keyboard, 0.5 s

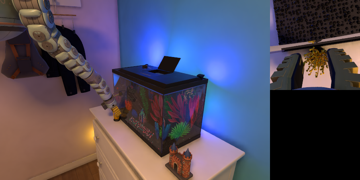R -132 460 916, 33 90 27, 52 7 -85, 39. Camera 482, -1 32 95, 100 2 0

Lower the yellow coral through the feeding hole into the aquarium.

> r33 s1 x5
